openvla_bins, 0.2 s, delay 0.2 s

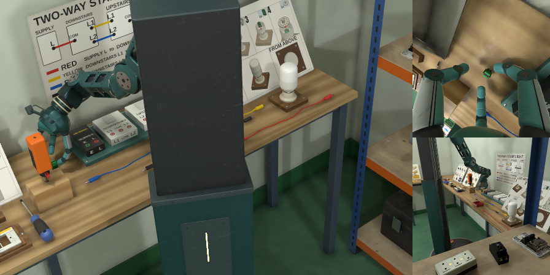R -468 55 1925, -22 88 43, 78 -10 62, 55, tips 0 -36 152, 31 18 152, -31 18 152. Base. Camera 1240, -6 -79 -61

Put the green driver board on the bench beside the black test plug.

129 133 132 128 128 128 62 128 132 126 121 124 126 135 124 126 128 128 128
